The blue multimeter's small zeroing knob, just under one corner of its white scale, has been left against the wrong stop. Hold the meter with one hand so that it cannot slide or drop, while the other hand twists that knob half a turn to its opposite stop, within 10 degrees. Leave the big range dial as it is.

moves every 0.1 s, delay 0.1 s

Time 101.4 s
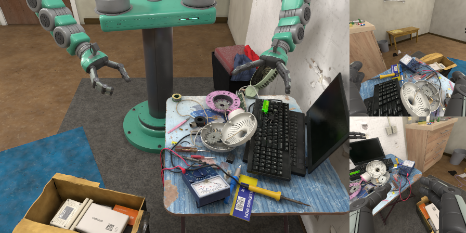C541 R453630440567549445435503424057t500458646i512532647m488532647e375549509 L569630441444537426423508563126t500595632i512407634m488407634e601546519

R533515472505506510500t500504499i500495499m500495499e549503481 L483520476503505491500
R532514473505506509500t500501500i500499500m500499500e549504483 L484520478502505492500
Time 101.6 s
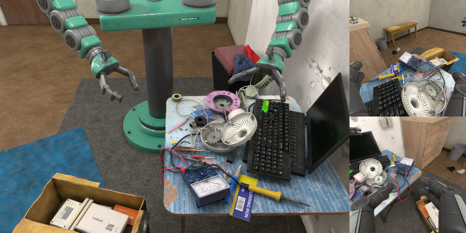C541 R461633434562556445432502426050t500463646i512530647m488530647e386548503 L565635436444543429426513566126t500595632i512407634m488407634e596548513

R531515473505506509500t500504500e552504483 L485521478502505492500
R531514472504506509500t500510498i500494499m500494499e558498479 L485520477502506491500
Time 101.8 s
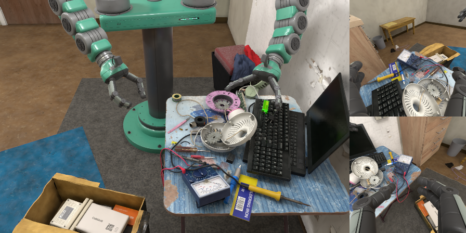C541 R467637429556562445430501429046t500465645i512528646m488528646e397548498 L561639431443547432430516569126t500595632i512407634m488407634e592551508

R527513474504505508500t500501500i500501500m500501500e558493477 L485518481502505492500
R523509475502504506500t500501500e552492479 L488515485501504494500
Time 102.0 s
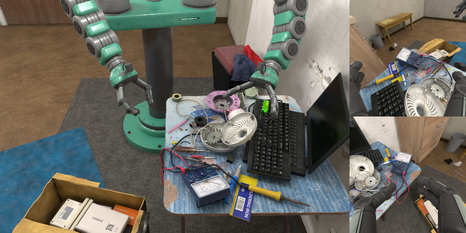C541 R474641424551567446427499431042t500469645i512528647m488528647e409548494 L558643426443552436434519573126t500595632i512407634m488407634e588554503

R520508478502504506500e549493481 L490513486501503495500
R518508478502504506500e551492480 L491512487501503495500
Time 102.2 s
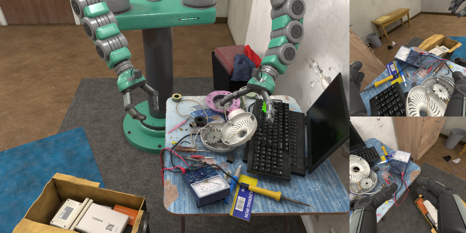C541 R479643420546571446426498433041t500469645i512528646m488528646e420546489 L555647423444555438438521575126t500595632i512407634m488407634e585556500

R517508480502503505500e549492481 L491511488501504496500
R516507484502502504500 L493509489500503497500
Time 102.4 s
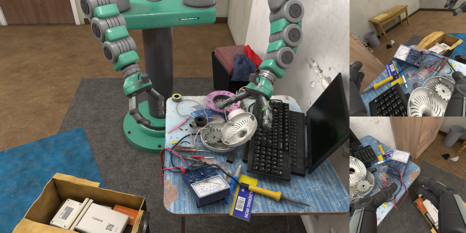C541 R483645416542573446424496435042t500470645i512529647m488529647e430544485 L554650420444557440440522577126t500595632i512407634m488407634e583558497

R514507487502502504500 L494510491501502497500
R512507488502503503500 L493510492501502497500
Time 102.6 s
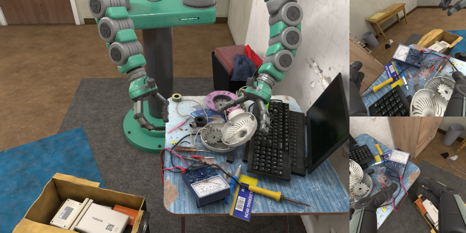C541 R486646413539575447423494436042t500470645i512529647m488529647e440543481 L552652418444559442443524579126t500595632i512407634m488407634e582560496

R512506487502503503500 L493509491500503496500
R512506487502502503500 L494508490500503496500
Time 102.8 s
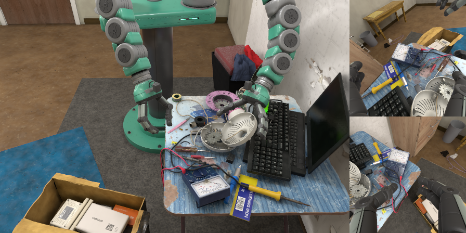C541 R489649410535577448422493438042t500470645i512529647m488529647e451543479 L550654416444561444445524580126t500595632i512407634m488407634e580563493

R512507488502502503500 L495508491501502497500
R512508490502502503500 L495508492501502498500
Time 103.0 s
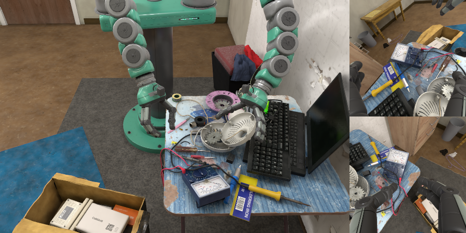C541 R491649408533579448422492438042t500470645i512529647m488529647e455543478 L549656414445562445448526581126t500595632i512407634m488407634e580564493

R512507491501502503500 L495507493500502498500
R512505491501502502500 L494508493500502497500
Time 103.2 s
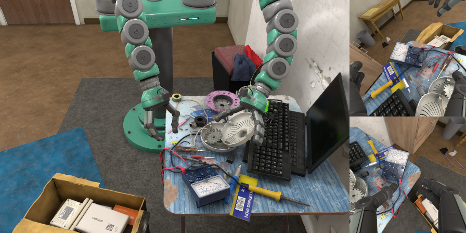C541 R494652406530581449421491439042t500470645i512529647m488529647e463546478 L548658412445564447450526583126t500595632i512407634m488407634e579567491

R511505491502502502500 L494508493501502497500
R511507492502502502500 L494508493501503498500
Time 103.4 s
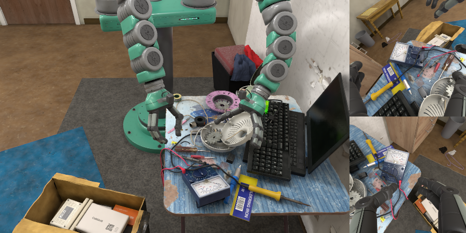C541 R496653404529581449421490440042t500470645i512529647m488529647e465547478 L547659411445565447451527583126t500595632i512407634m488407634e578567490

R511507491501502502500 L495507493500503498500
R512509490501502502500 L494508492500503498500
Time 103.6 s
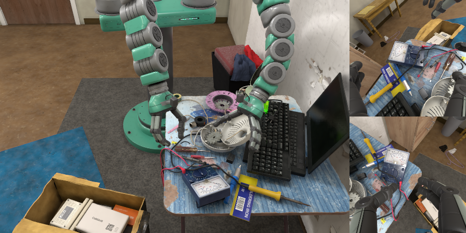C541 R498654403526583450421490440042t500470645i512529647m488529647e467549478 L546661409445566449453526584126t500595632i512407634m488407634e578569489

R513510488502503503500 L493510491501503497500
R515510487502503504500 L492513490501503497500
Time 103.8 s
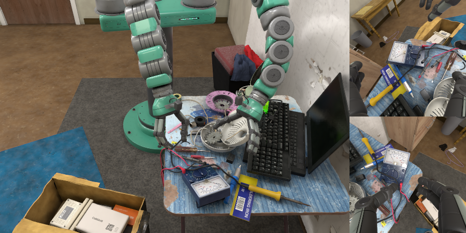C541 R500656401524584451420489441042t500470645i512529647m488529647e469552476 L545662408445567450456527585126t500595632i512407634m488407634e577571488

R515513488502502504500 L493512489501503496500
R516513487502502504500 L493511488501504496500
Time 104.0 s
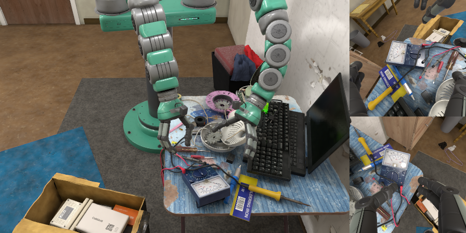C541 R504658398521585452419488443042t500470645i512529647m488529647e472556475 L543665406446569452458527587126t500595632i512407634m488407634e576575486

R515515487502503505500 L492513488501504496500
R513515487502503505500 L492514489501504497500
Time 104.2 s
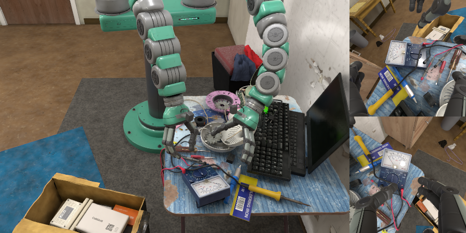C541 R508662395517587454419486444042t500470645i512529647m488529647e475564471 L541668403446572455463527589126t500595632i512407634m488407634e573580483

R510511490501502503500 L495511493500503497500
R505508496501502502500 L498506495
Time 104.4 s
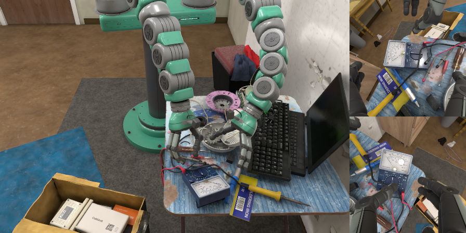C541 R510664393513588454418484445042t500470645i512529647m488529647e477566470 L539671401447573457466527590126t500595632i512407634m488407634e573582482

hold
L499501499500500500500
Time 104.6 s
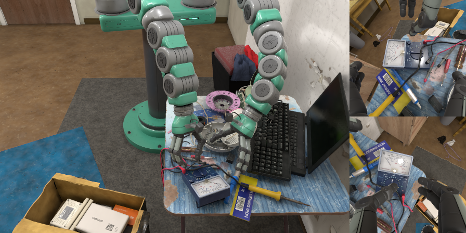C541 R511666392511589455417483446042t500470645i512529647m488529647e478570469 L539672400447574458467528590126t500595632i512407634m488407634e572583481

L500500500
R500500500
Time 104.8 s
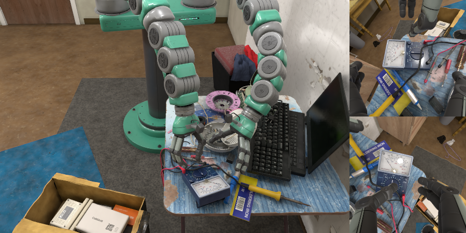C541 R511666392511589455417483446042t500470645i512529647m488529647e478570470 L539672400447574458467528590126t500595632i512407634m488407634e572584481

R500502499500502499500t500504500i500495500m500495500 L500502499
R501505499499507498500t500510500i500490500m500490500 L498507497
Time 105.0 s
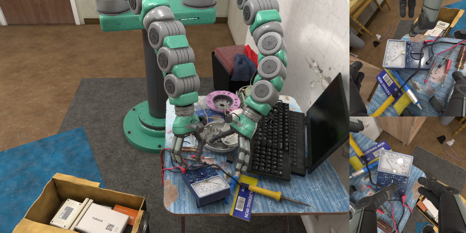C541 R511666392511589455417483446042t500470645i512529647m488529647e478570470 L539672400447574458467528590126t500595632i512407634m488407634e572584481

R501509498498513496500t500512500i500488500m500488500 L496513494500500501500
R501514496497520494500t500506500i500495500m500495500 L494519491500501502500
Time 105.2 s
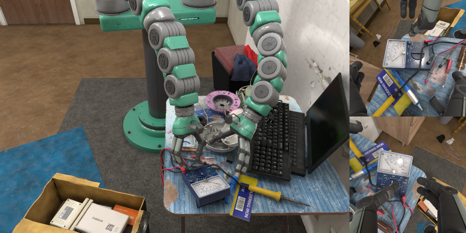C541 R511667391510588454415484450034t500474645i512525647m488525647e479570470 L539673399447574458467529590126t500595632i512407634m488407634e571585480

R501517494496525492500t500508497i500493498m500493498 L493522488499501502500
R502518495495527491500t500503500i500497500m500497500 L492524488499500502500e491538495
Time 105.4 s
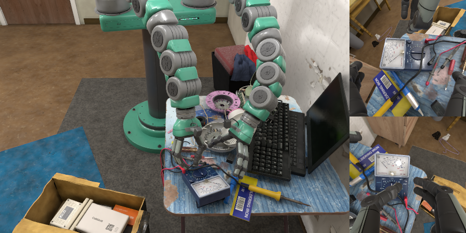C541 R511670390508587451408487462022t500480645i512519647m488519647e482573470 L537677397446573458467528590126t500595632i512407634m488407634e571591479

R502518496495525492500t500504499i500496499m500496499 L493524489499500502500e487538496
R501516497495521493500t500511496i500491497m500491497 L494520491499500502500e488536498
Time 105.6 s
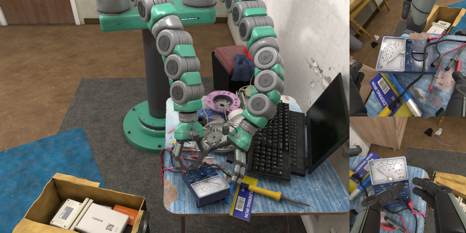C541 R511673389504585448402493481016t500484644i512517646m488517646e486576471 L536682395445572458468528590126t500595632i512407634m488407634e569600478

R501512497496516495500t500500501i500498501m500498501 L495514493
R501507498497510496500t500505499i500496499m500496499 L497510495
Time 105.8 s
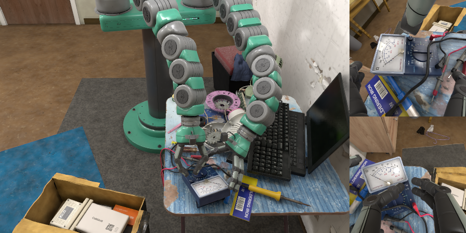C541 R512677388500583445400498497011t500486644i512514645m488514645e489581472 L534686393443571458468527591126t500595632i512407634m488407634e566608478

R501504499498506498500t500495503i500503502m500503502 L499506498
hold
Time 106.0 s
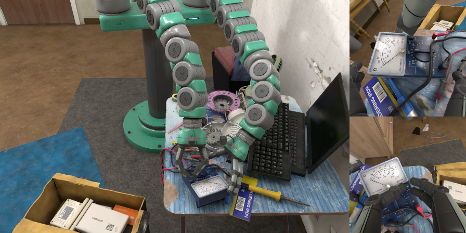C541 R512678388498582443400501505008t500488644i512512646m488512646e491583473 L534689392443571458467528590126t500595632i512407634m488407634e565613478

L499500499
R500500500
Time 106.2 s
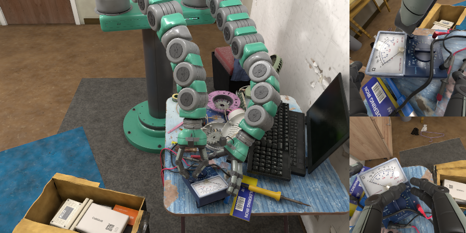C541 R512679388497582442400501507010t500486645i512513646m488513646e492584473 L534689392443571458467528590126t500595632i512407634m488407634e565614479

L500500500
Lt500495504i500505504m500505504
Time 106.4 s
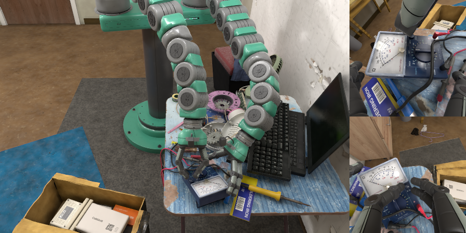C541 R512679388497582442400501507012t500485645i512514647m488514647e492584473 L533689392443571458467528590126t500595632i512407634m488407634e565614479

hold
Lt500495504
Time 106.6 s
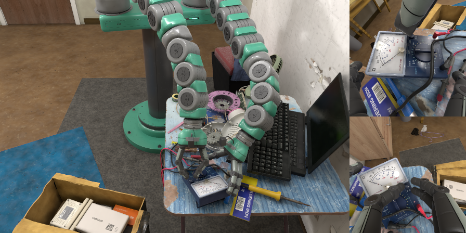C541 R512679388497582442400501507012t500485645i512514647m488514647e492584473 L534689392443571458467528590126t500595632i512407634m488407634e565614479

Lt500495504i500506504m500506504
Lt500495503i500506504m500506504
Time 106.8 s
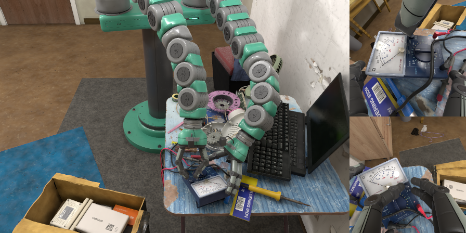C541 R512679388497582442400501507012t500485645i512514647m488514647e492584473 L534689392443571458467528590126t500591635i512411637m488411637e565614479

Lt500495504i500506504m500506504
Lt500501500i500506504m500506504
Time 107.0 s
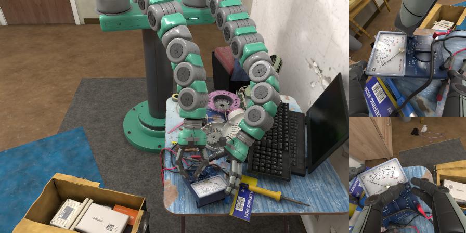C541 R512679388497582442400501507012t500485645i512514647m488514647e492584473 L534689392443571458467528590126t500589637i512414639m488414639e565614479

Lt500501499i500505503m500501500
Lt500495503i500502501m500503501
Lt500485508i500508503m500509504
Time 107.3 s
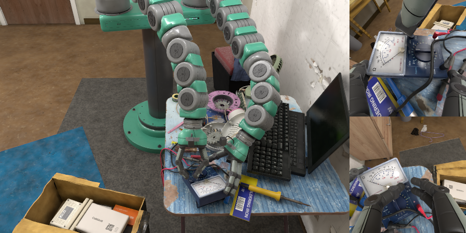C541 R512679388497582442400501507012t500485645i512514647m488514647e492584473 L534689392443571457467528590126t500590636i512418642m488416641e565613479

Lt500476511i500515506m500517507
Lt500473511i500520507m500520508
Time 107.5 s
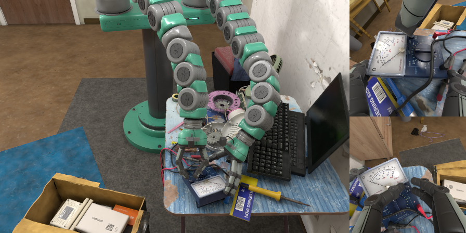C541 R512679388497582442400501507012t500485645i512514647m488514647e492584473 L534689392443571458467528590126t500588638i512418642m488417641e565613479

hold
Lm500520508
Lt500474510
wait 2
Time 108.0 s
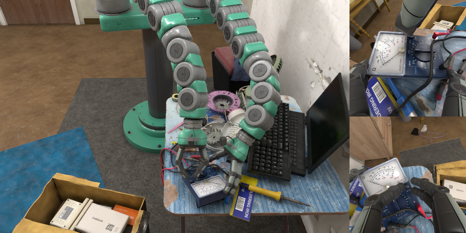C541 R512679388497582442400501507012t500485645i512514647m488514647e492584473 L534689392443571458467528590126t500587639i512419642m488417641e565613478

R501506499t500504500i500496500m500496500
R502510498t500505500i500495500m500495500
